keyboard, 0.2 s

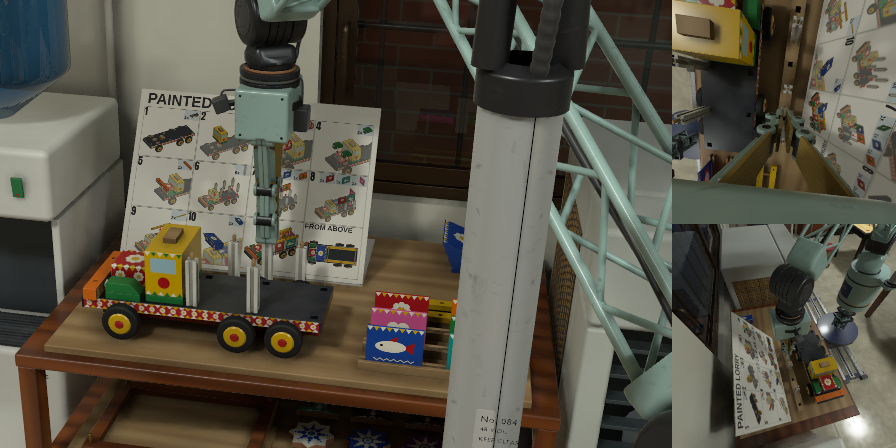R -82 630 1428, 0 100 0, 15 0 99, 4. Camera 756, 2 40 92, 100 -4 0

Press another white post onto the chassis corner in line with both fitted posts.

> d2 r25 s3 x4
